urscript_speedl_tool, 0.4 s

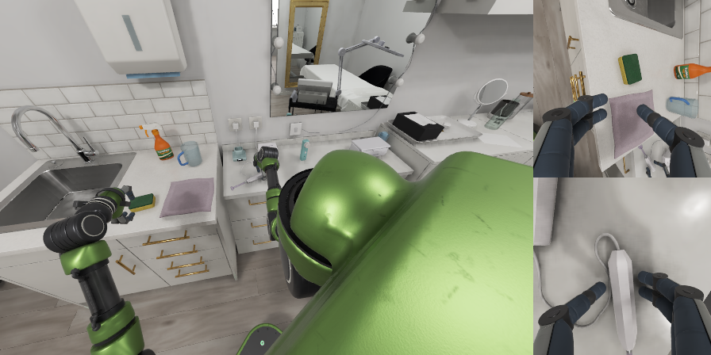R -29 714 785, 0 98 17, 56 14 -82, 44, tips 0 -31 145, 12 30 146, -12 30 147. L -474 502 386, -27 80 53, 3 -55 84, 40, tips 0 29 145, 12 -28 147, -12 -28 147. Camera 739, 0 69 73, 100 0 0

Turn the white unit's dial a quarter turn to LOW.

speedl(in_tool([0.006, -0.005, -0.048, 0.06, 0.02, -0.11]), a=5) # right
rq_move(164) # right
set_thumb([0.000, 0.000, 0.000]) # right
set_index([0.000, 0.000, 0.000]) # right
set_middle([0.000, 0.000, 0.000]) # right
speedl(in_tool([0.000, 0.000, 0.000, 0.00, 0.00, 0.00]), a=5) # left
rq_move(174) # left
set_thumb([0.000, 0.000, 0.000]) # left
set_index([0.000, 0.000, 0.000]) # left
set_middle([0.000, 0.000, 0.000]) # left
